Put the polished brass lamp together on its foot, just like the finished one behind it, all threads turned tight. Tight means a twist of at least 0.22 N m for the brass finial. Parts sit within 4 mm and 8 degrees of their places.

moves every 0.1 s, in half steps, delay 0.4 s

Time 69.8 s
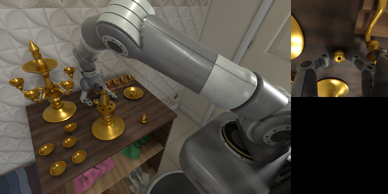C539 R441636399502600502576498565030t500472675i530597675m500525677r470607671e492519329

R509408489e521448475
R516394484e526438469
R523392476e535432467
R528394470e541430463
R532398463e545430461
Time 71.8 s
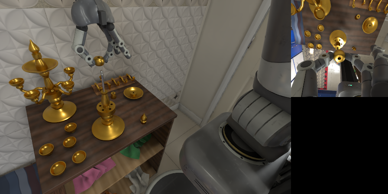C539 R465554363501600502574498568030t500472675i530595677m500525677r470603673e541468302

R501502498
R501510498
R503518499503500499500
R502518501
R500514500502500501500
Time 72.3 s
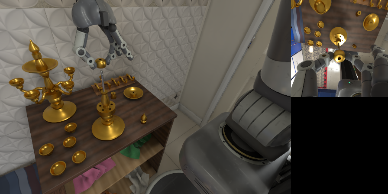C539 R467554360502600501573498568030t500472675i530595677m500525677r470603673e543467301

R500508500
hold
hold
R500496500
R502480501
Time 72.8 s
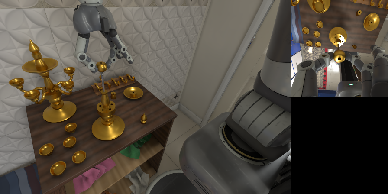C539 R467558359502600502573497568029t500472675i530595677m500525677r470603673e543467300

R502480501
hold
hold
hold
R501504498
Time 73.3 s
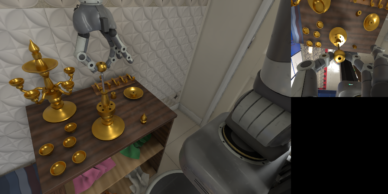C539 R467557359502600503573497568029t500472675i530595677m500525678r470603673e543467301

R499512497501500498500
R498514499
R498510499
R500504500
hold
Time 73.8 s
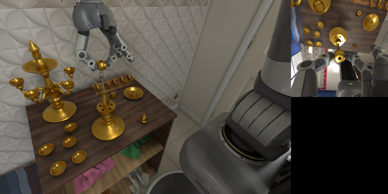C539 R467556359502600502573497568029t500472675i530595677m500525678r470603673e543467301

hold
R500516500
R502532501
R502544501
R500548500
